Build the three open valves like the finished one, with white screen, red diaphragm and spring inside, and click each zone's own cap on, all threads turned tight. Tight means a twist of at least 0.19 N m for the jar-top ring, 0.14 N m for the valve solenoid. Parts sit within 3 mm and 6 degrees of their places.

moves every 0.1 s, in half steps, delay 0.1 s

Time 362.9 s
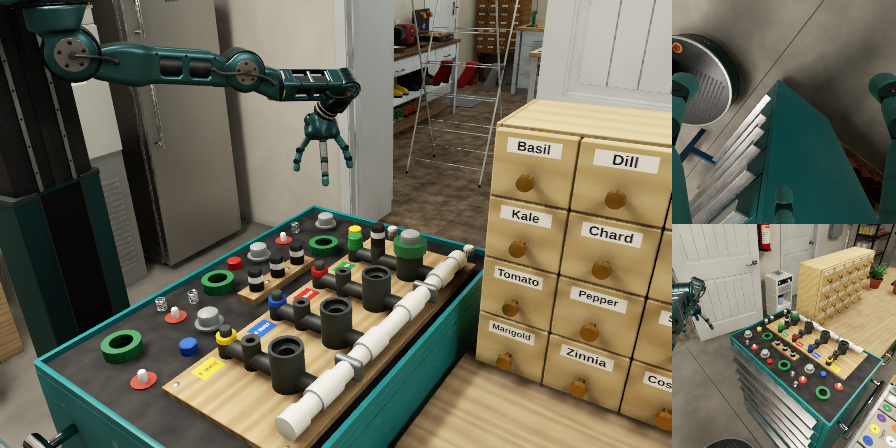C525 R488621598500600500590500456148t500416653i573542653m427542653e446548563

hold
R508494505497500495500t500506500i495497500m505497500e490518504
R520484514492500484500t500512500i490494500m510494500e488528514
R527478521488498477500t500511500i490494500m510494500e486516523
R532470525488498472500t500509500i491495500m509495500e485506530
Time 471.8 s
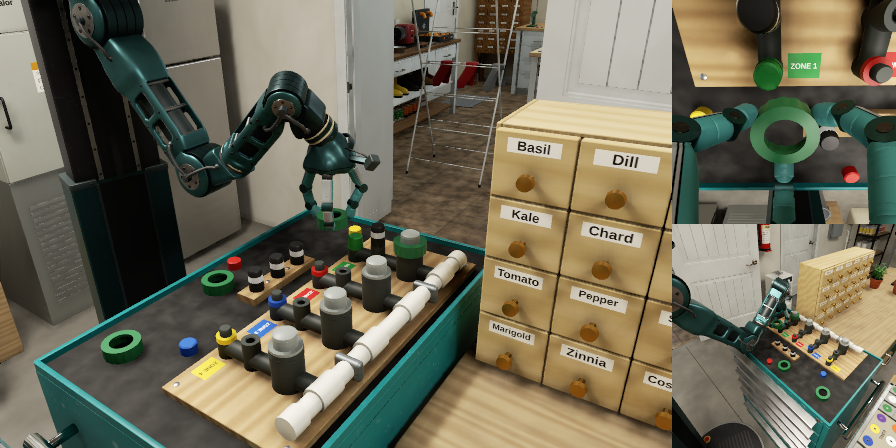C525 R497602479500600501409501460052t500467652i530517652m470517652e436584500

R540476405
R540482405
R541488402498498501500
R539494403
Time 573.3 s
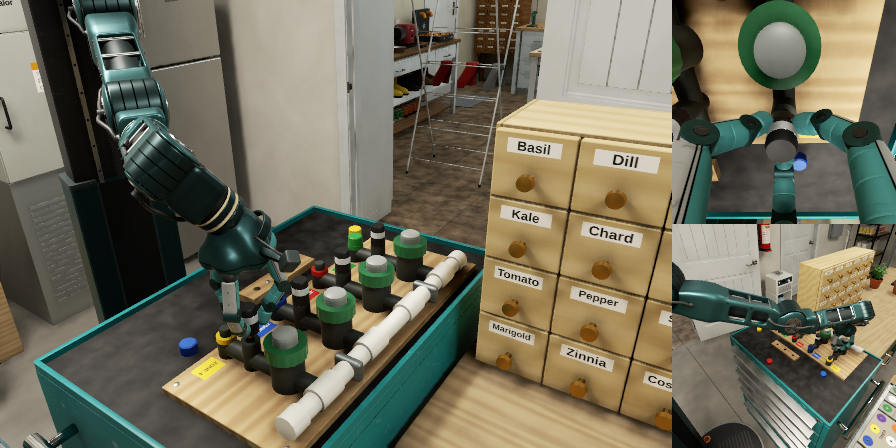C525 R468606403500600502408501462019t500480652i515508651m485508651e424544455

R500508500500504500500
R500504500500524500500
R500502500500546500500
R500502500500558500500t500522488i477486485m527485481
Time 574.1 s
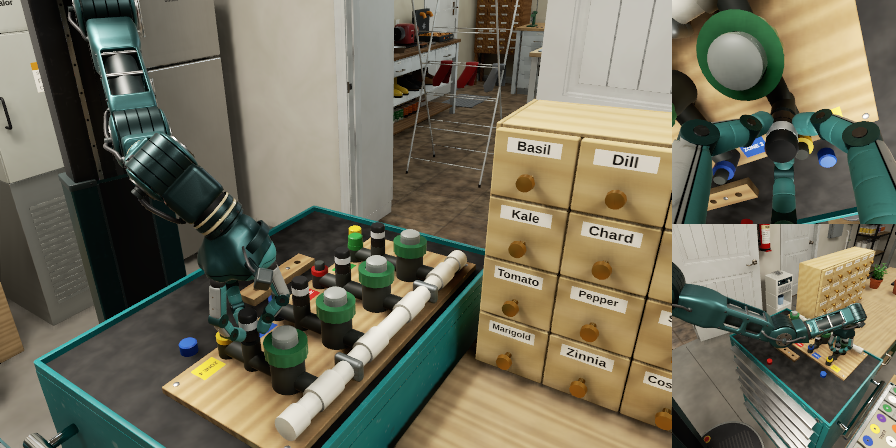C525 R467607403502600502400502500019t500481652i515508651m486508651e421558461

Rm526486483
R502502499501502502500t500512495i488493494m515492492
Rt500501500i499499500m502499500
R500502500500502500500t500499500i501500500m499500500
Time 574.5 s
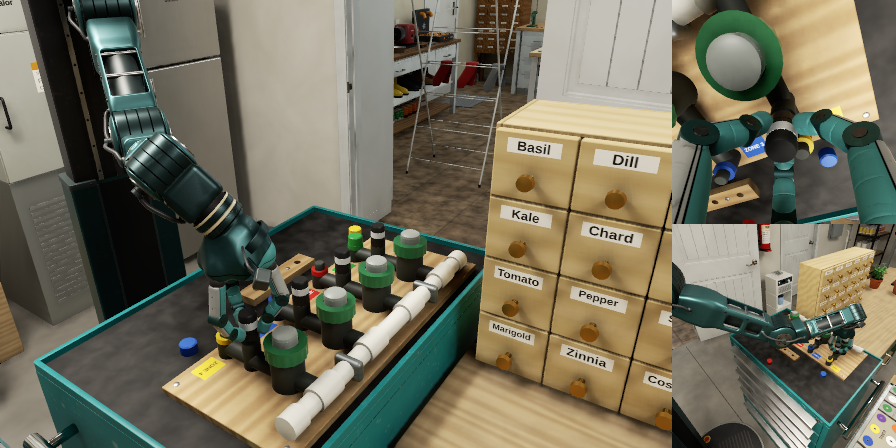C525 R467607403501600503400501501020t500480652i515509651m485509652e421557461

Rt500499500i501501500m499501500
Rt500499499i501501499m499501499
R502500499t500498499i502501499m498501499
R503492501498500501500t500495500i505503500m494503500
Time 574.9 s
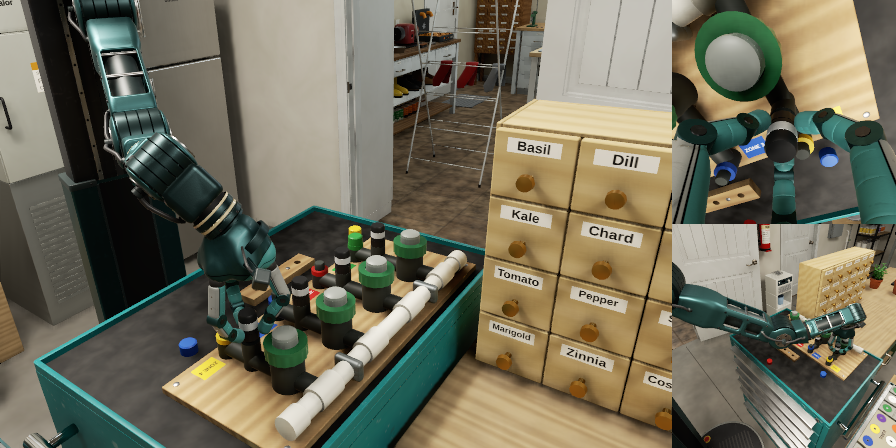C525 R467607403502600502400502502024t500478652i517510651m483510652e421558462

R503476501497498502500t500495500i506503501m493504500
R497472502495498503500t500498501m495503501
R484482500497498502500m498501501
R474496495
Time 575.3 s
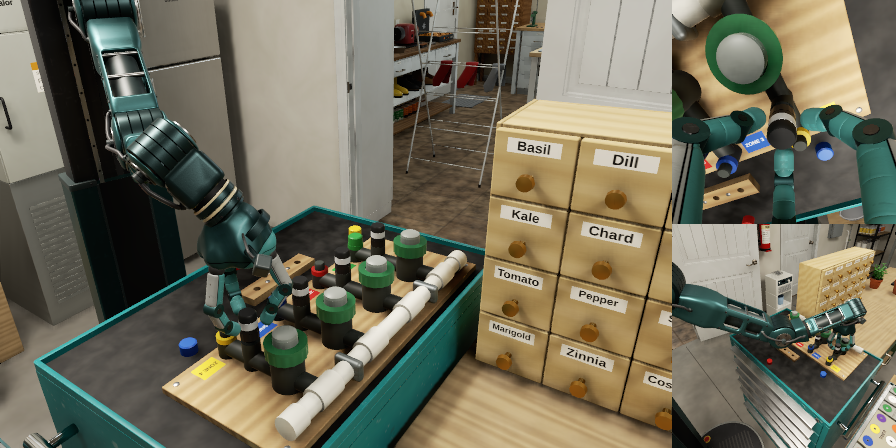C525 R467603403500600500400500501036t500474652i522513652m477513652e422558462

R466500479
R479502466
R511502460t500507498
R533500477t500508497
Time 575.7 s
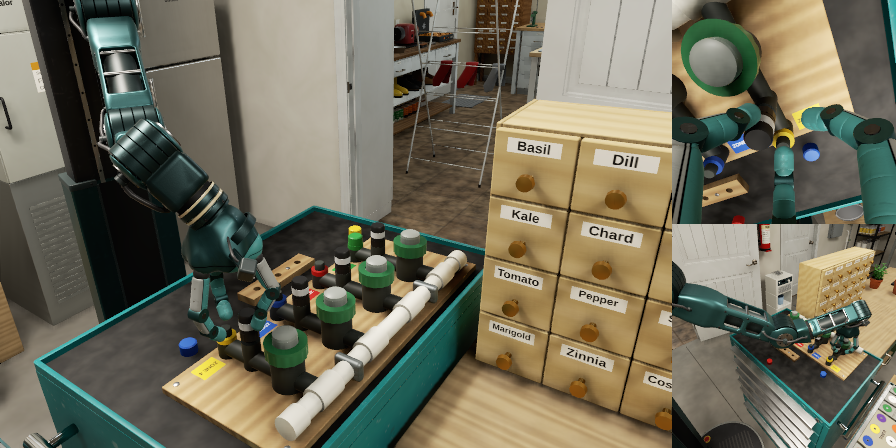C525 R464603399500600500400500500038t500471654i523513652m477513653e420556460

R535498511t500502499
R533500527
R547500523t500499500
R549500519m505497498
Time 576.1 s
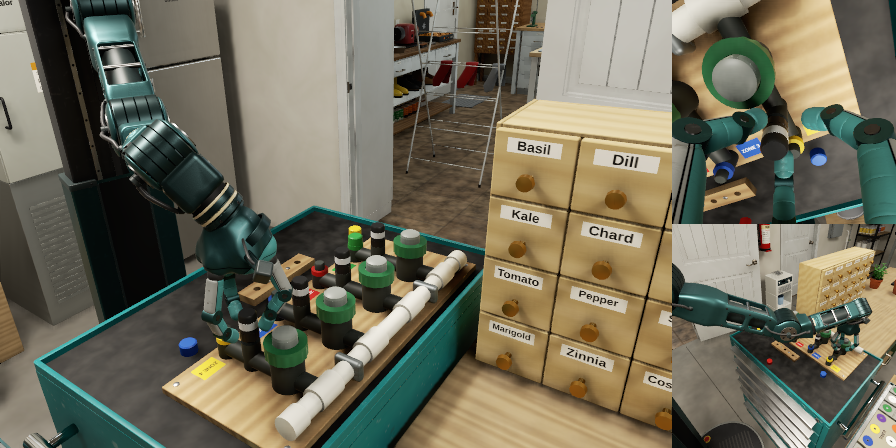C525 R469603400500600500400500500039t500475652i523513652m472516654e423552459

R535500535t500499500m508495497
R503504540m506496498
R469502522m501499500
R455498511
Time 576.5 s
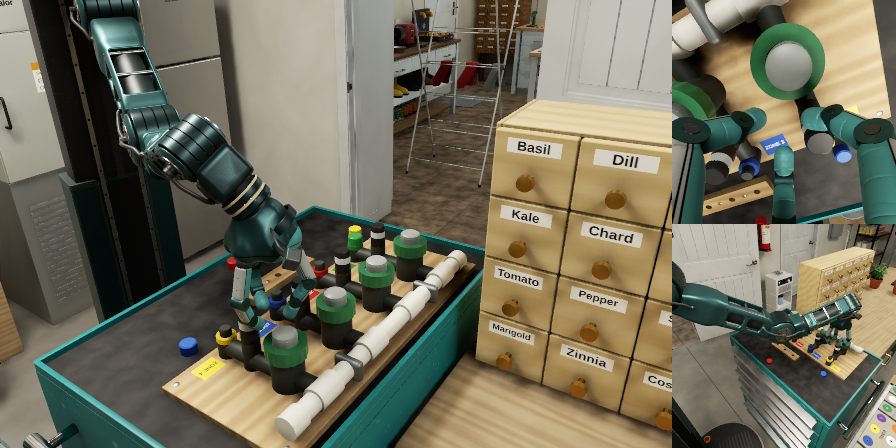C525 R475603406500600499400500500035t500474652i523513652m479512652e426557463

R455500530m499501501
R456500536i494497499
R451498511i491495498
R464498480
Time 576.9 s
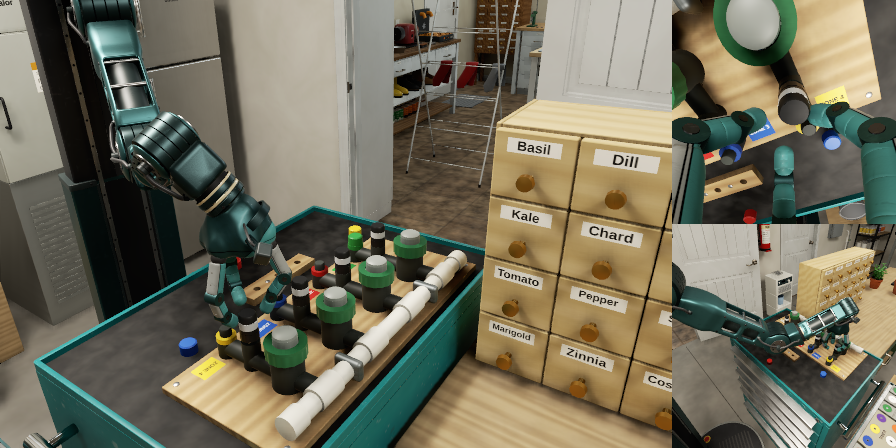C525 R465603410500600500400500500038t500474652i525515653m478513653e421565467

R498502462i498499500
R512504455i501500500
R491502447t500499501
R485502448t500503500
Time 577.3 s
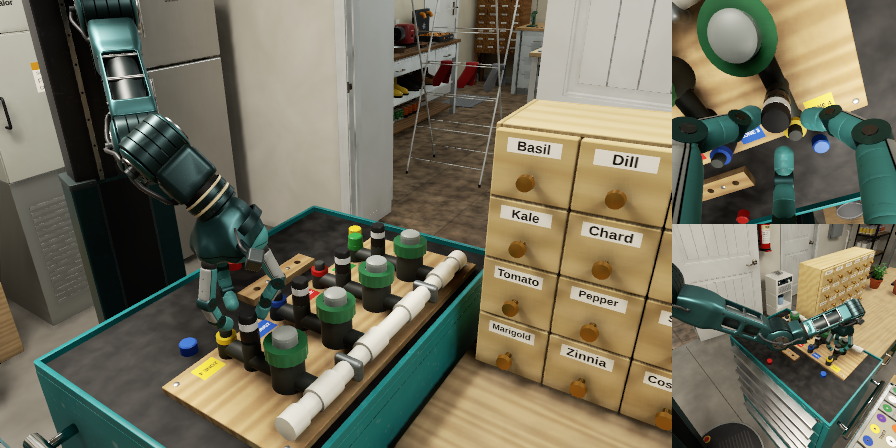C525 R465603404500600500400500499038t500469653i522513652m477513653e420560463

R508502455t500507499
R531500478t500508498
R537498515t500502499
R538500531
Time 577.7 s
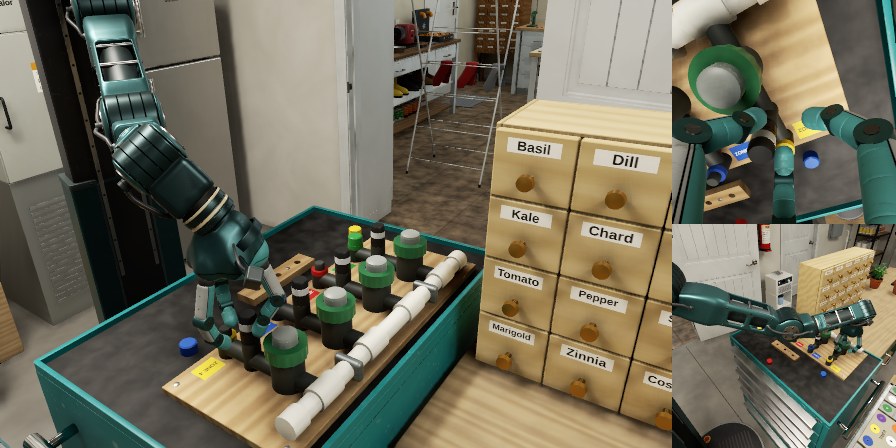C525 R467603396500600500400500501035t500475652i523513652m477513653e422550457

R547500523t500499500
R551500518m504498498
R535500535m507496497
R504502542m506497498
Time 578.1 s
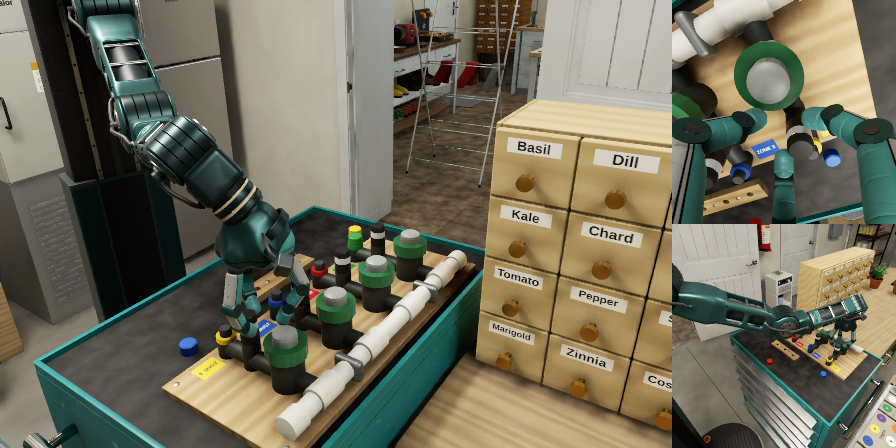C525 R475603402500600500400500500037t500474652i523513652m475514653e426551459

R467502523m502499500
R455498511m500500501
R455500530
R454500535i494497498
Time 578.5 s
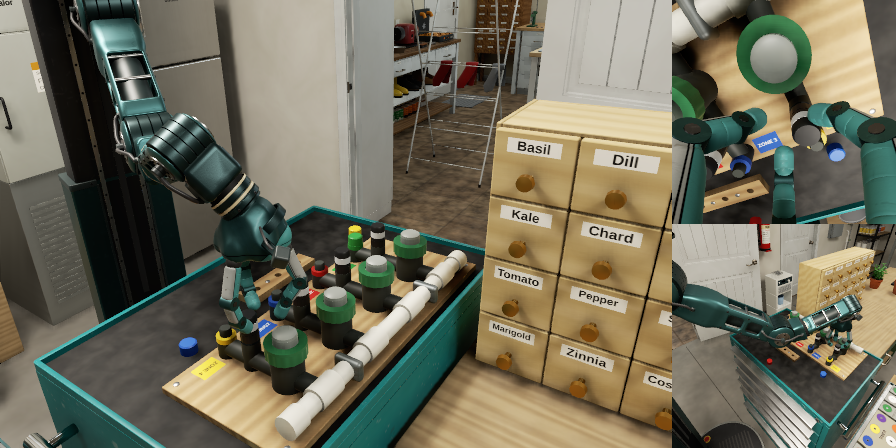C525 R471603406500600499400500500040t500474652i529517654m478513653e424560464

R448500511i490494498
R462500481
R498502462i498499500
R512502455t500499500i501500500
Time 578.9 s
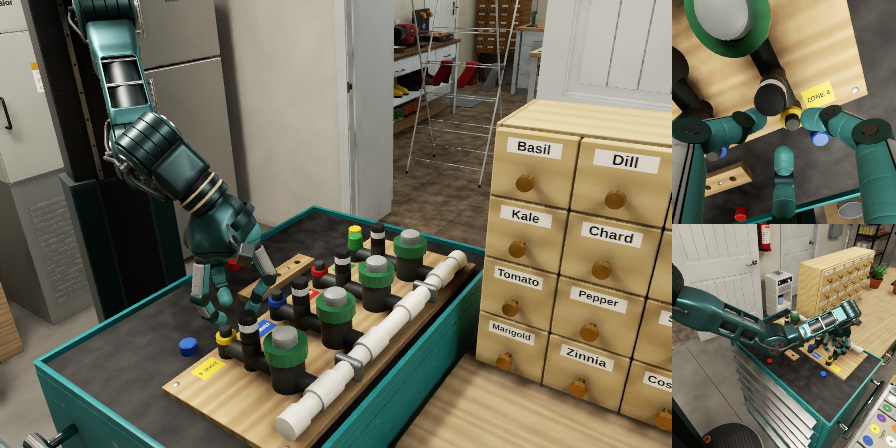C525 R462603408500600500400500500034t500475652i521512652m477513653e419564466

R493500446t500498501
R486502446
R509502453t500507499
R531500478t500508498
